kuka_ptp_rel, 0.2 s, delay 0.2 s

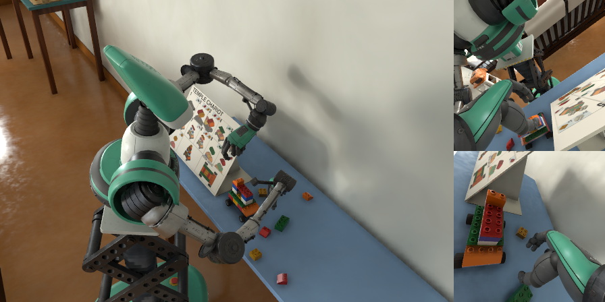R joints 54 11 -56 81 64 -71 -35, 482 91 61, -1 -2 -100, 8 100 -2, 55, tips 15 13 124, 24 83 126, 6 83 125, -10 40 66, -21 39 59. L joints 109 57 -103 112 131 -96 -98, 335 190 217, -4 8 -100, 90 44 0, 42, tips 15 -18 124, 23 -74 125, 6 -75 125, -10 -40 64, -21 -39 58. Torso joints 244. Base. Camera 190 -1113 1285, 7 78 -63, 100 -7 3

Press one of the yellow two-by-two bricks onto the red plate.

R: PTP_REL {A1 0.46, A2 -4.66, A3 -1.44, A4 -4.62, A5 -1.42, A6 1.69, A7 0.05}
R: GRIP(57.3)
L: PTP_REL {A1 2.90, A2 5.05, A3 3.67, A4 0.22, A5 3.25, A6 -6.46, A7 -0.57}
L: GRIP(42.1)
